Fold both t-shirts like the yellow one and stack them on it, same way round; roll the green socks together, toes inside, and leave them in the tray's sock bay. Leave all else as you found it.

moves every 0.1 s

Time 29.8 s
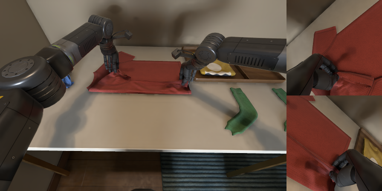C549 R553599358499598481500519598000t516543622i521557625m504554624r488552622l473553610e610529284 L468600380500593462501462407000t518454622i523442626m504449623r488451622l473449609e447547300 E500536

R502502500
hold
hold
hold
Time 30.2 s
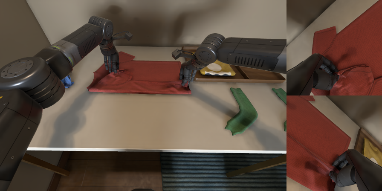C549 R553600359499598481500519598000t516543622i521557625m504554624r488552622l473553610e610529284 L468600380500593463500463407000t518454622i523442626m504449623r488451622l473449609e446548300 E500536

hold
hold
R501500499 L500500498
hold
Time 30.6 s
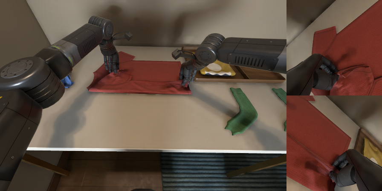C549 R553600359499598481500519598000t516543622i521557625m504554624r488552622l473553610e610529284 L468600380500593463500463407000t518454622i523442626m504449623r488451622l473449609e446548300 E500536

L500500498
R501501499 L501500498
hold
L501500498
hold
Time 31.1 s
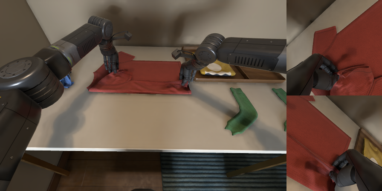C549 R553600358499598481500519598000t516543622i521557625m504554624r488552622l473553610e610529284 L467600379500593463500463407000t518454622i523442626m504449623r488451622l473449609e445548300 E500536

hold
hold
L501499499
R501500500t500507498i500494498m500499500r500501500l499502500e484499510 L501498499t501475487i496520491m500505498r500498500l500499500
R501499500501500500500t499496501i500502500m500505501r499508500l500505500e486500509 L502497499t498496497i497506496m500495500r500492500l500494500
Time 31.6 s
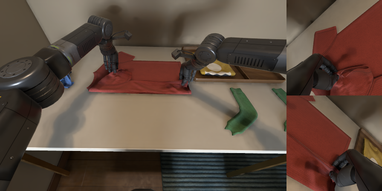C549 R553600359500598481500519598000t516543622i521557625m504555624r488553622l472554610e610530285 L467599380500593463500463407000t517454622i518442626m504449623r488450622l473448609e446548300 E500536

R501499500502500500500t499492502i500503500r500508500l500508500e486497508 L502497498501500501500t498507502i500502499m500494502l500495500
Rt499485502i500509500m500511501r500511500l500511500 L501497499502500501500t498516503i503496499m500488502r500492499l500489500
R501499501t499485501i500510500m500509500r500510500l501508500 L500497499503500500500t497523503i502490500m500484502r500491499l500491500
R501499501501500500500t500491500i500507500m500507500l500508500 L501498500503500500500t498517501m500489501r500490500
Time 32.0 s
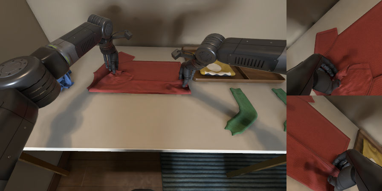C549 R553599359500599483500517599023t515528624i521566625m504566625r487566622l473566610e611530284 L467598380500594466500466406022t515472625i521435625m504434625r488439621l473437609e444547300 E500536

R501499502502500500500t500499500i500501500m500501500r500501500l500503500 L501499501503500500500t499502500i501499500m501500500r500496501l500497500
R502496503505500500500t500498500i500502500m500502500r500503500l499505500 L502496503505500500500t500501500i500499500m500499500r500494501l500493500
R502491505506500500500t500497500m500503500 L501491505508500500500i500499500l500493500
R502485506507500500500t500496500i500504500r500504500l500504500 L501485506511500500500t500503500i500495500m500496500r500494500l500493500
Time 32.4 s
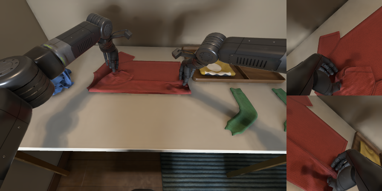C549 R553596361500599489500511599029t515525624i521568625m504569625r487569622l472571610e611529284 L467596382500596474500474404028t515475625i521432625m504432625r488431622l473430609e440547299 E500536

R501479506508500500500m500503500 L501480506512500500500t500501500i500498500m500499500r500498500l500498500
R501473503508500500500t500497500i500503500m500503500r500503500l500503500 L501475504514500500500t500503500i500496500m500496500r500496500l500496500e466492491
R502471501507500500500 L502473501514500500500m500497500e465491490
R502480500505500501500 L502482499509500500500
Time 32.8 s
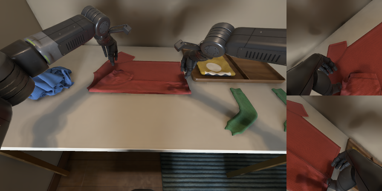C549 R553587363500600499500501600034t515522624i521572625m504572625r487572622l472574610e613525281 L467587385500600490500490400034t514477625i521428625m504428625r488428622l473426609e431542297 E500536

L502493499
R502501500
hold
hold
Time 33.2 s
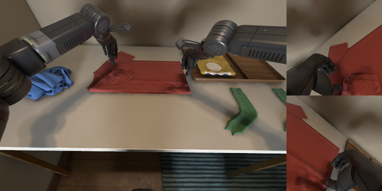C549 R553585363499600501500499600035t515522624i521572625m504572625r487573622l472574610e613524280 L468585385500600493500493400035t514478625i521428625m504428625r488427622l473425609e430541297 E500536

R501500499 L501500498 B503500500
B511500500
B523500500
B535500500
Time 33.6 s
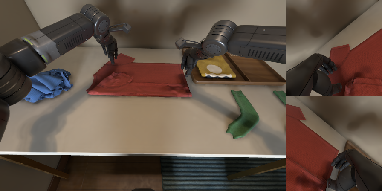C549 R553585364499600501500499600035t515522624i521572625m504572625r487573622l472574610e613525280 L467585386500600493500493400035t514478625i521428625m504428625r488427622l473425609e430542297 E500536

B544500500
B549499500
B550499499
B548499499
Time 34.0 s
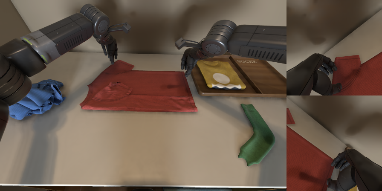C550 R553585363499600500500500600035t515522624i521572625m504572625r487573622l472574610e613524277 L467585385500600493500493400035t514478625i521428625m504428625r488427622l473425609e430542294 E500536

B542500499
B534500499
B524500499
B512499500
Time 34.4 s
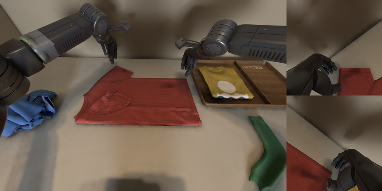C550 R552585362499600500500500600035t515522624i521572625m504572625r487573622l472574610e613523278 L467585384500600493500493400035t514478625i521428625m504428625r488427622l473425609e429541295 E500536

hold
hold
hold
hold
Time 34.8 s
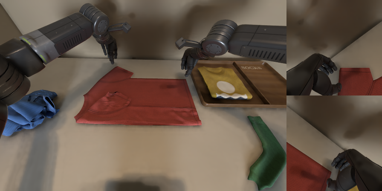C549 R553584363499600501500499600035t515522624i521572625m504572625r487573622l472574610e613524281 L467585385500600493500493400035t514478625i521428625m504428625r488427622l473425609e429541297 E500536

hold
hold
hold
hold
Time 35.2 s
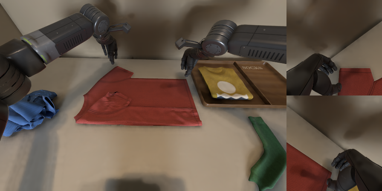C549 R553585363499600501500499600035t515522624i521572625m504572625r487573622l472574610e613524280 L467585385500600493500493400035t514478625i521428625m504428625r488427622l473425609e430541297 E500536

hold
hold
R501504500t500499500i500501500m500501500r500501500l500501500 L501503500
R500507501499500500500t500498500i500502500m500502500r500502500l500502500 L502506501501500500500t501502500i500499500m500498500r500499500l500499500
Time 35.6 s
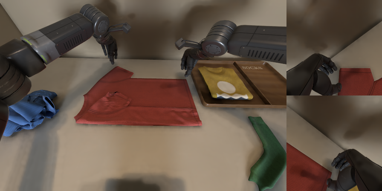C549 R553585363499600501500499600036t515521624i521572625m504573625r487573622l472575610e613524280 L467586385500600493500493400035t514478625i521428625m504428625r488427622l473425609e430542297 E500536

R500510502 L502509502t501503500i500498500r500498500l500498500
R501511502499500500500t500497500i500502500m500502500r500502500l501503500 L502511502502500500500t500502500r500499500l500499500
R501512503499500500500i500502500 L502512502t500503500i499498500m500498500r500498500l500498500
R501512503498500500500t500497500i500503500m500502500r500502500l500503500 L502512502502500500500l500498500
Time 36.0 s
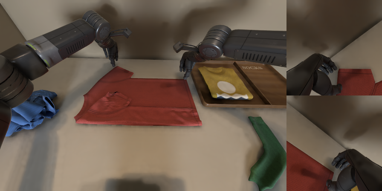C549 R552590365499600499500501600041t515519624i521575625m504575625r487575622l473578610e611526282 L467590386500600495500495400041t515481625i521425625m504425626r488425622l472423609e430544297 E500536

R500513503498500500500i500502500 L502512503t500503500i500497500m500497500r500497500l500497500
R501513503498500500500t500498500i500502500m500502500r500502500 L503512503502500500500i500498500m500498500
R501512503e483508514 L503512503t500503500i500497500m500497500r500497500l500497500
R501511503499500500500t500498500i500502500m500502500r500502500l500502500e484511514 L502511502501500500500t500502500
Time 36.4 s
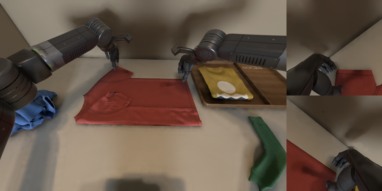C550 R552594366500600496500504600046t515517624i521577625m504577625r487577622l472579610e610528284 L468594388500600497500497400047t515484625i521422625m504422626r488422622l472420609e430546297 E500536

R501511502499500500500i500501500e485512513 L502510502501500500500t500502500i500498500r500498500l500498500
R501508502499500500500e484507512 L502508502
R501505501e484503511 L502505500501500500500
R501503500e484499510
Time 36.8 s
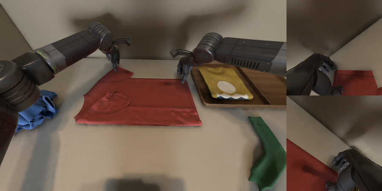C550 R552597367500600495500505600048t514515624i521578625m504578625r487579622l472581610e610533285 L468597389500600498500498400049t515485625i521421625m504421626r488420622l472418610e431548297 E500536

Re485498509
L501500499
hold
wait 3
L502501499
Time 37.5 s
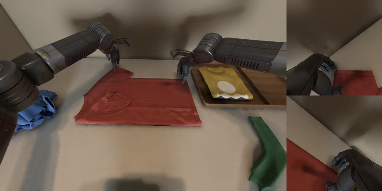C549 R552597367500600495500505600048t514515624i521578625m504578625r487579622l472581610e610533286 L468597389500600499501499400049t515485625i521421625m504421626r488420622l472418610e430548297 E500536

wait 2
L501500499
hold
L501501499
R502504499 L501503499
R502507500 L501506499
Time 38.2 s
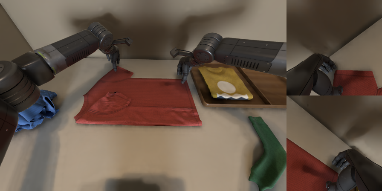C549 R552597367500600495500505600048t514515624i521578625m504578625r487579622l472581610e610533286 L468597389500600499500499400049t515485625i521421625m504421626r488420622l472418610e431549298 E500536

R502509499 L501508499
R502509499 L502509499
R502509499 L502509499
R503508500 L501508499
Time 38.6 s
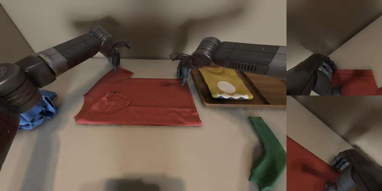C549 R552601367500600495500505600048t514515624i521578625m504578625r487579622l472581610e610535286 L468601389500600499500499400049t515485625i521421625m504421626r488420622l472418610e431550298 E500536

R502507500 L501507499
R502505499 L501505498
L501504498m500499500
hold
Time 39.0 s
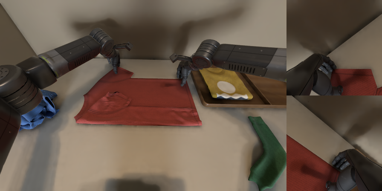C549 R552602367500600496500504600048t514515624i521578625m504578625r487579622l472581610e610535286 L468602389500600499501499400049t515485624i521421625m504421625r488420622l472418610e431551298 E500536

Lt500501500
hold
Rt501502500i500498500m500498500r500498500l500499500 Lt500498500i500502500m500502500r500502500l500501500
R502504498t501504500m500499500r500494500l500494499 L501504498t500493500i500503500r500506500l500506500
R501504497t501510500i500495500m500498500 L501504497t501487498i500507499m500503499
R501504496t501514498i499492499m500496499l500496500 L501504496t501481497i500510499m500505499r500505500l500505500
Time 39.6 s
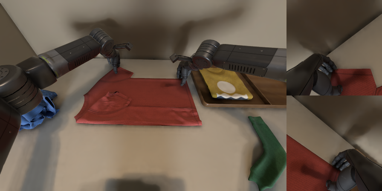C549 R552602367500600496500504600043t515519624i521578625m504577625r487574622l472576609e610535286 L468602389500600499501499400043t515481624i521424625m504423625r488425622l472423610e431551298 E500536

R501504495r500498500l500498500 L501504496t501483497i500509499m500505499r500504500l500504500
R502504495t501512497i500490499m500494499r500496500l500496500 L501503496t501488498i500507499m500506500r500504500l500504500
Rt500509498i500492499m500495500l500496500 L501503495t501492498i500507499m500506500r500505500l500505500
R502503496t500507499i500493499m500495500r500496500l500496500 L502503495t500494499i500507499m500505500r500505500l500505500
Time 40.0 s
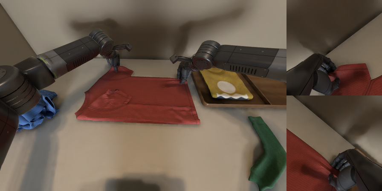C549 R552602366500600496500504600020t516534621i521568624m504571624r487570622l472572609e611535286 L468602388500600499501499400017t516464621i521433624m504430624r488430622l472428610e429551297 E500536

R502503495t500505499i500494499m500496500r500496500l500496500 L501503495t500495499i500506500m500505500r500505500l500505500
Rt500505499i500495500m500496500r500496500l500496500 L501502495i500504500m500504500r500504500l500504500
R502502496t500504499i500496500m500496500r500496500l500496500 L501502495t500496499i500504500m500504500r500504500l500504500
R501502496t500504500i500496500m500496500r500497500l501496500 L501502496t500496499i500504499m500504500r500504500l500504500
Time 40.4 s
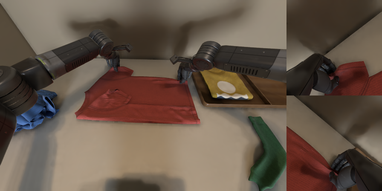C549 R552602365500600495500505600009t516540620i521562624m504566624r487565622l472567609e611535285 L468602386500600499500499400007t516459620i521439624m504435624r488436622l472434610e428551297 E500536

R502502496t500504500m500497500r500497500 L501502496t500496499i500504499
R502502496t500504499i500496499m500497500r500497500l500497500 L501502496t500496499i500504499m500503499r500503500l500503500
R502503496t500504499i500495499m500497500r500496500l500497500 L502502495
R502503496t500504499m500497500l500497500 Lt500496499i500504499m500502500r500502500l501502500
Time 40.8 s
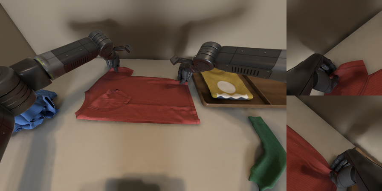C549 R552602363500600495500505600004t516542621i521560624m504563624r487561622l472563609e612535285 L468602385500600499501499400002t516457620i521441624m504438623r488440622l472438610e427551296 E500536

R502502496t500505499i500495499m500497500 L501502496m500502500
R502503496i500494499r500498500l500498500 L501502496t500496499i500505499r500501500l500501500
R501503496t500506498m500497499r500498500l500498500 L501502495t500496499m500502500r500501500l500501500
R501503496i499493498m500496499r500498500l500498500 L501502495t500495499r500502500l500502500e487500495
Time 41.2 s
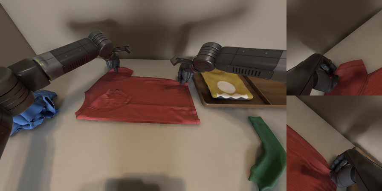C549 R552602363500600495500505600003t516542621i521560625m504561624r487558622l472560609e612534284 L468602384500600499500499400001t516457621i521441624m504440624r488441622l472439610e426551296 E500536

R502503496t500507498i499493498r500498500l500498500 L501502496i499506499m500502500
R502503497 Lt500494498r500502500l500502500
Ri500492498m500497499l500499500 Li499507498m500503500
Rt501508497r500499500l500499500 L501503498t500493498i500508498r500502500l500502500
Rm500496499l500499500
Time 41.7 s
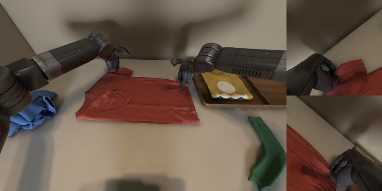C549 R553602362500600495500505600002t516542622i521559625m504559624r487556622l472558609e613534284 L468602384500600499501499400000t516457622i521441625m504442624r488444622l472442610e425550296 E500536

Rr500499500l500499500 Lm500503499
Rt500509497r500499500 Lt501492497i499509497r500502500l500502500
Ri500491498r500499500l500499500 Lm500503499
Rr500499500 Lt501491497
Rt500510496i499491497m500496498r500499500l500499500
Ri499491497r500498500l500499500
Li500510497m500503499
R501503498m501496499 L501502499r500501500
R501500498501500500500 L501498498501500501500
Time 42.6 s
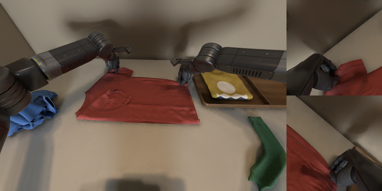C549 R553602362500600495500505600001t516542622i521559625m504558624r487553622l472556609e613534284 L468602384500600499501499400000t516456622i521441625m504443624r488447622l472445610e425550296 E500536

R501498498502500500500 L502494497502500501500t500490496m501503499l500501500
R502495498503500500500 L502490496503500500500i499510497
R502493498504500500500l500499500 L501487495503500500500m500503499
R501492498504500500500t501511496 L501486494503500500500
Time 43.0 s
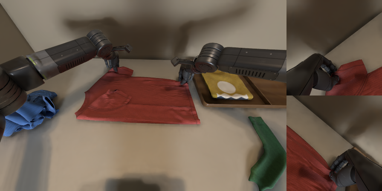C549 R553600361500600499500501600001t516542622i521559625m504558625r487553622l472555609e614533283 L468599382500600503501503400000t516457622i521442626m504444625r488447622l472445610e423549295 E500536

R501493498504500500500i500490497 L502486493503500500500r500501500
R501494498504500500500e490498507 L502486492503501500500i499510497m500503499l500501500
R502494498504500500500m500496499e491497506 L501486491503500500500
R502494498504500500500m500495498r500499500 L501485490503500500500t501489496
